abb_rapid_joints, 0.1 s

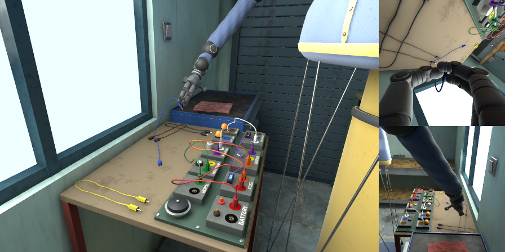R joints 44 91 -93 112 -6 14 17, 528 -500 149, 46 58 -67, -11 79 61, 0, tips 0 -8 158, 15 -1 157, -15 20 161. Torso joints 928. Base. Camera 600 580 453, -10 -93 -36, -99 10 1
MoveAbsJ [43.7,91.3,-92.8,112.4,-5.6,14.0,16.9], vmax, fine, tool0;
g_MoveTo 0.0;
Set_thumb [0.0,-8.2,158.1];
Set_index [15.2,-0.6,157.4];
Set_middle [-15.2,19.8,160.8];
Set_torso [928.2];
Set_base [0.0,0.0,0.0];

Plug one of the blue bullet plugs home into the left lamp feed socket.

MoveAbsJ [38.6,94.5,-97.3,120.0,9.5,-0.6,3.5], vmax, fine, tool0;
Set_thumb [0.0,10.4,144.2];
Set_index [15.2,-13.1,148.5];
Set_middle [-15.2,-1.4,148.4];
